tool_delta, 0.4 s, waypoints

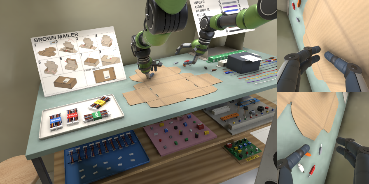R 221 379 1101, -70 59 40, -51 -81 29, 60, tips 0 -39 145, 12 38 146, -12 38 146. L 46 419 1019, 32 65 69, -27 76 -58, 8, tips 0 12 144, 12 -14 146, -12 -14 146. Base. Camera 443, -4 47 88, 100 8 0

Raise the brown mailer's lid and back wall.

R505491523500500500501t500500500i500500500m500500500 L500505504500500500518t500518505i500500500m500500500 B500500500
